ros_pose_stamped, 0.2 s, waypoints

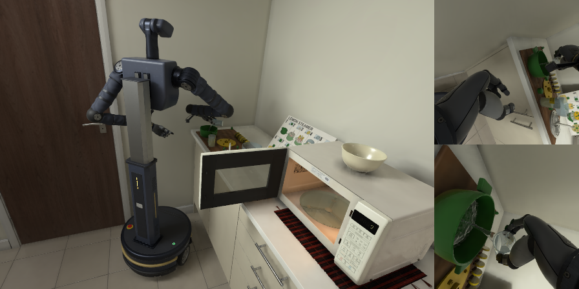R 464 -242 125, 15 -85 -51, 98 17 0, 43, tips 15 16 125, 23 74 126, 6 74 126, -10 43 56, -22 42 51. L 240 8 61, -1 -98 -18, -84 -9 53, 10, tips 15 -30 124, 15 -64 125, 6 -44 74, -10 -40 66, -22 -39 59. Base. Camera -1109 -837 701, 86 30 -41, 36 -93 6
right_pose: {position: {x: 0.4637, y: -0.2417, z: 0.1254}, orientation: {x: 0.558, y: 0.665, z: -0.320, w: 0.380}}
right_gripper: {position: 0.0427}
right_thumb: {thumb_x: 0.0147, thumb_y: 0.0165, thumb_z: 0.1246}
right_index: {index_x: 0.0234, index_y: 0.0743, index_z: 0.1257}
right_middle: {middle_x: 0.0060, middle_y: 0.0741, middle_z: 0.1260}
right_ring: {ring_x: -0.0101, ring_y: 0.0428, ring_z: 0.0557}
right_little: {little_x: -0.0221, little_y: 0.0417, little_z: 0.0509}
left_pose: {position: {x: 0.2401, y: 0.0083, z: 0.0613}, orientation: {x: 0.673, y: -0.373, z: 0.302, w: 0.563}}
left_gripper: {position: 0.0096}
left_thumb: {thumb_x: 0.0150, thumb_y: -0.0295, thumb_z: 0.1243}
left_index: {index_x: 0.0153, index_y: -0.0642, index_z: 0.1254}
left_middle: {middle_x: 0.0058, middle_y: -0.0439, middle_z: 0.0740}
left_ring: {ring_x: -0.0099, ring_y: -0.0400, ring_z: 0.0660}
left_little: {little_x: -0.0217, little_y: -0.0392, little_z: 0.0593}
base: {forward: 0.0000, left: 0.0000, turn_left: 0.000}

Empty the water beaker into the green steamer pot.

right_pose: {position: {x: 0.4610, y: -0.2284, z: 0.1276}, orientation: {x: 0.512, y: 0.609, z: -0.389, w: 0.465}}
right_gripper: {position: 0.0282}
right_thumb: {thumb_x: 0.0180, thumb_y: 0.0485, thumb_z: 0.1156}
right_index: {index_x: 0.0215, index_y: 0.0562, index_z: 0.1217}
right_middle: {middle_x: 0.0057, middle_y: 0.0562, middle_z: 0.1199}
right_ring: {ring_x: -0.0097, ring_y: 0.0416, ring_z: 0.0566}
right_little: {little_x: -0.0215, little_y: 0.0413, little_z: 0.0514}
left_pose: {position: {x: 0.2397, y: 0.0086, z: 0.0616}, orientation: {x: 0.671, y: -0.376, z: 0.300, w: 0.564}}
left_gripper: {position: 0.0087}
left_thumb: {thumb_x: 0.0148, thumb_y: -0.0288, thumb_z: 0.1250}
left_index: {index_x: 0.0151, index_y: -0.0642, index_z: 0.1246}
left_middle: {middle_x: 0.0061, middle_y: -0.0438, middle_z: 0.0746}
left_ring: {ring_x: -0.0100, ring_y: -0.0400, ring_z: 0.0653}
left_little: {little_x: -0.0213, little_y: -0.0384, little_z: 0.0593}
